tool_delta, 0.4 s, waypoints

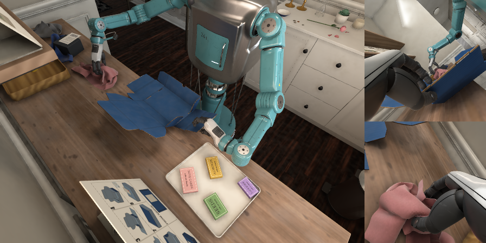R -418 712 886, -1 100 0, -17 0 -99, 34, tips 15 23 124, 21 71 125, 4 71 125. L 90 696 503, -54 66 52, 48 75 -46, 16, tips 16 -31 123, 21 -63 125, 4 -61 124. Base. Camera 1575, 2 80 60, 100 -3 0

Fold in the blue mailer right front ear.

R556471458497501470512t500495500i500505500m500505500 L503498476486499497520t500507501i500493501m500493501
